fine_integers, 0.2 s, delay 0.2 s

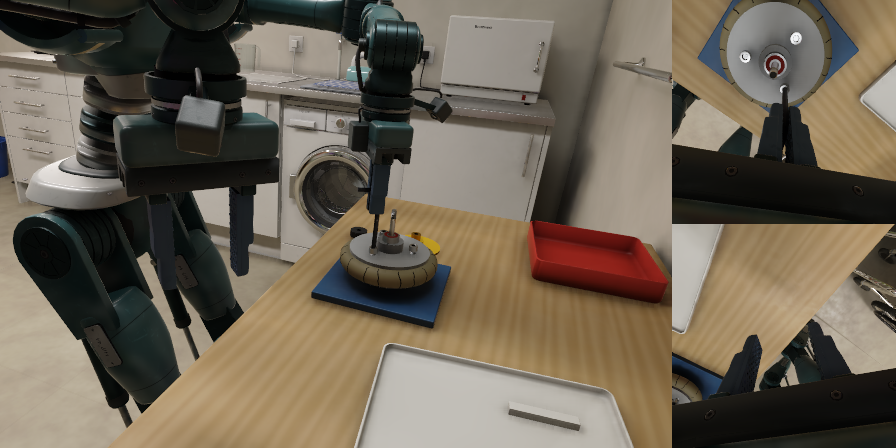R 307 -410 182, 0 0 -100, -77 -64 1, 49. L 424 -106 145, -1 -1 -100, 33 -95 1, 5. Base. Camera 463 -737 371, -14 91 -38, 98 17 6
30700,-41013,18242,28372,-13386,-43,4866,42418,-10573,14452,30903,5189,-132,533,0,0,0

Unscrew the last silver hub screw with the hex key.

30694,-41026,18238,28373,-13387,-44,4866,42639,-10802,14461,25164,18704,-156,3,5,-2,-3
